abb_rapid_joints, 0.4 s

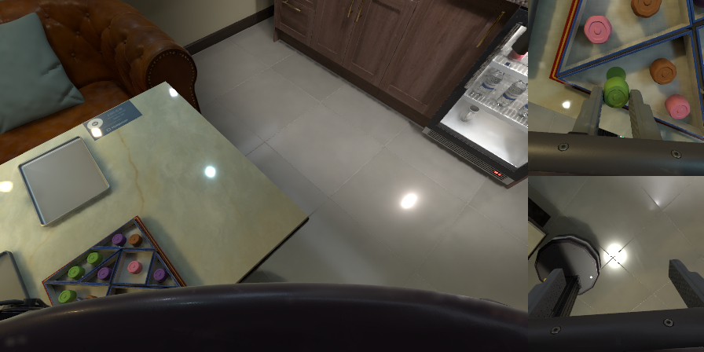R joints -16 147 11 82 -83 55 100, 456 -437 485, 1 0 -100, 0 -100 0, 110. L joints 93 134 -139 142 -60 -37 -29, 120 338 75, 0 0 -100, 88 -48 -1, 27. Torso joints 749. Base. Camera 120 -2 694, 52 -1 -86, -2 -100 0
T_ROB_R: MoveAbsJ [-15.5,146.7,10.5,82.4,-83.4,54.9,99.8], vmax, fine, tool0;
T_ROB_R: g_MoveTo 110.0;
T_ROB_L: MoveAbsJ [93.4,133.7,-138.8,142.4,-59.6,-36.9,-29.5], vmax, fine, tool0;
T_ROB_L: g_MoveTo 27.4;
Set_torso [748.8];
Set_base [0.0,0.0,0.0];

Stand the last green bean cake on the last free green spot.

T_ROB_R: MoveAbsJ [-15.8,146.7,10.6,82.3,-83.3,54.9,99.9], vmax, fine, tool0;
T_ROB_L: MoveAbsJ [86.9,122.1,-144.5,137.0,-42.5,-36.9,-31.2], vmax, fine, tool0;
T_ROB_L: g_MoveTo 27.1;
